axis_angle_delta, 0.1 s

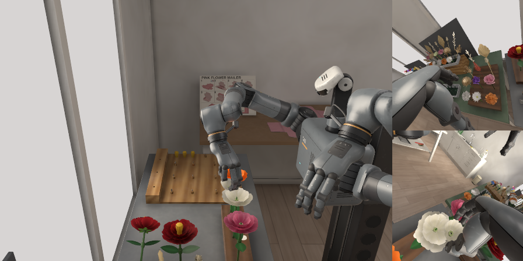R 455 157 299, 0 0 -100, -35 94 0, 50, tips 17 13 124, 26 78 125, 6 79 124, -13 40 64. L 299 479 471, 1 0 -100, -82 -58 -1, 96, tips 17 13 122, 29 -106 123, 6 -107 125, -18 -107 121. Base. Camera 594 1067 910, -3 -91 -42, -100 4 -1

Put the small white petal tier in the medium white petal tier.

right position: 0.2 1.0 0.0; rotation: 0.75 -0.64 -0.15 0.4; gripper: 4.6; thumb: 0.0 0.2 0.0; index: 0.0 -0.1 0.0; middle: 0.0 -0.2 0.0; ring: 0.0 0.0 0.0
left position: 0.0 -0.1 0.0
base: 0.0 0.0 0.0
